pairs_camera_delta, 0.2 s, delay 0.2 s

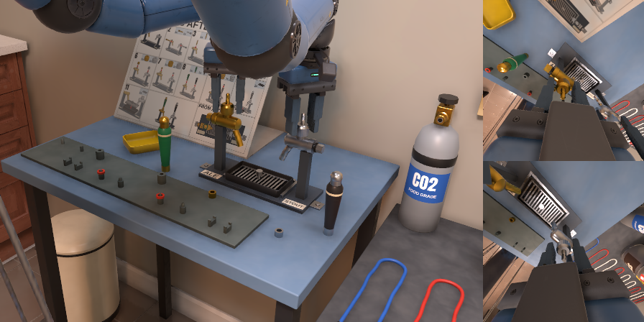R 114 -66 922, -4 89 46, 92 -15 37, 36. L -28 -114 999, -4 89 46, 100 6 -3, 36. Base. Camera 1360, 4 -89 -46

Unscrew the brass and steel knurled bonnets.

R: position x=+0 y=+0 z=-1 rotation rx=-2.4 ry=+48.6 rz=+25.2 | L: position x=+0 y=+0 z=+0 rotation rx=-2.4 ry=+48.6 rz=+25.2 | base forward=+0 left=+0 turn_left=+0.0
